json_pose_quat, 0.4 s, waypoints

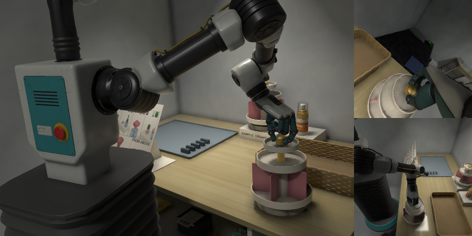R 343 -469 1026, 0 1 -100, -16 -99 -1, 24, tips 15 26 125, 24 66 126, 6 64 126, -10 40 66, -21 39 60. Base. Camera -636 -663 1399, 84 47 -28, 46 -88 -9
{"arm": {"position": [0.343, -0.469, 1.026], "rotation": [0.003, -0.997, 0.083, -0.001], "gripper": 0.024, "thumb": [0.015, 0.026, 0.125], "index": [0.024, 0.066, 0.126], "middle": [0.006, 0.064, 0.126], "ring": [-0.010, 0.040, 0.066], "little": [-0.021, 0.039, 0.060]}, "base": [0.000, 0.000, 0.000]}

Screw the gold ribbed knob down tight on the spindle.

{"arm": {"position": [0.346, -0.468, 1.027], "rotation": [-0.001, -0.876, 0.483, 0.001], "gripper": 0.008, "thumb": [0.017, 0.034, 0.123], "index": [0.023, 0.063, 0.125], "middle": [0.006, 0.064, 0.125], "ring": [-0.010, 0.040, 0.060], "little": [-0.021, 0.039, 0.054]}}
